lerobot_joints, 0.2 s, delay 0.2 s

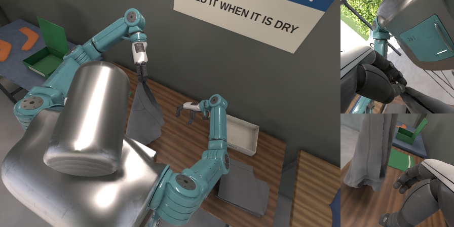R joints 48 18 -36 66 80 -88 -46, 467 -99 337, -30 12 -95, 22 97 6, 55, tips 15 12 124, 21 82 125, 4 82 125. L joints 80 26 -51 80 130 -107 -64, 371 100 614, -19 -20 -96, 68 68 -27, 0, tips 14 -45 122, 21 -53 124, 3 -53 124. Torso joints 586. Base. Camera -91 -226 1166, 54 20 -81, 47 -88 10
{"right_j1.pos": 47.7, "right_j2.pos": 18.1, "right_j3.pos": -35.7, "right_j4.pos": 65.9, "right_j5.pos": 79.8, "right_j6.pos": -87.6, "right_j7.pos": -45.7, "right_grip.pos": 57, "right_thumb_x.pos": 15.3, "right_thumb_y.pos": 12.3, "right_thumb_z.pos": 124.2, "right_index_x.pos": 21.1, "right_index_y.pos": 81.7, "right_index_z.pos": 125.2, "right_middle_x.pos": 4.3, "right_middle_y.pos": 82.2, "right_middle_z.pos": 124.9, "left_j1.pos": 80.1, "left_j2.pos": 26.2, "left_j3.pos": -51.1, "left_j4.pos": 80.1, "left_j5.pos": 129.6, "left_j6.pos": -107.5, "left_j7.pos": -63.6, "left_grip.pos": 0, "left_thumb_x.pos": 13.6, "left_thumb_y.pos": -44.8, "left_thumb_z.pos": 121.8, "left_index_x.pos": 21.3, "left_index_y.pos": -53.0, "left_index_z.pos": 124.4, "left_middle_x.pos": 3.3, "left_middle_y.pos": -53.3, "left_middle_z.pos": 124.0, "t1.pos": 586.0, "forward.pos": 0.0, "left.pos": 0.0, "turn_left.pos": 0.0}

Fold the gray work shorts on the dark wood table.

{"right_j1.pos": 51.1, "right_j2.pos": 12.2, "right_j3.pos": -39.0, "right_j4.pos": 57.0, "right_j5.pos": 78.4, "right_j6.pos": -89.2, "right_j7.pos": -47.3, "right_grip.pos": 57, "right_thumb_x.pos": 15.4, "right_thumb_y.pos": 12.7, "right_thumb_z.pos": 124.2, "right_index_x.pos": 21.0, "right_index_y.pos": 82.0, "right_index_z.pos": 125.2, "right_middle_x.pos": 4.2, "right_middle_y.pos": 82.2, "right_middle_z.pos": 124.8, "left_j1.pos": 80.2, "left_j2.pos": 26.1, "left_j3.pos": -51.1, "left_j4.pos": 80.2, "left_j5.pos": 129.6, "left_j6.pos": -107.4, "left_j7.pos": -63.5, "left_grip.pos": 0, "left_thumb_x.pos": 20.0, "left_thumb_y.pos": -74.7, "left_thumb_z.pos": 104.2, "left_index_x.pos": 19.5, "left_index_y.pos": -31.7, "left_index_z.pos": 113.0, "left_middle_x.pos": 5.0, "left_middle_y.pos": -42.9, "left_middle_z.pos": 118.4, "t1.pos": 586.0, "forward.pos": 0.0, "left.pos": 0.0, "turn_left.pos": 0.0}
